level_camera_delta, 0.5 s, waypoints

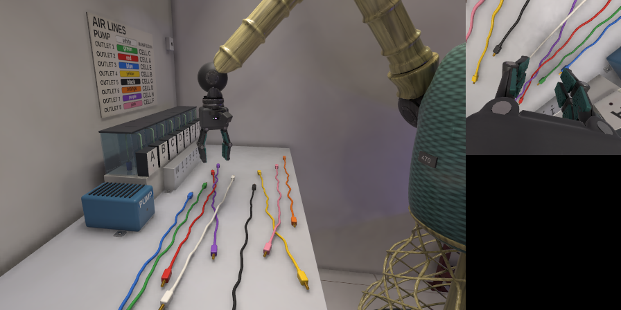R -56 235 784, 1 100 0, -95 1 -31, 60. Base. Camera 379, 0 29 96, 100 -1 0

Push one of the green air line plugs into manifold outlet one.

R459560555501549501500 B500500500
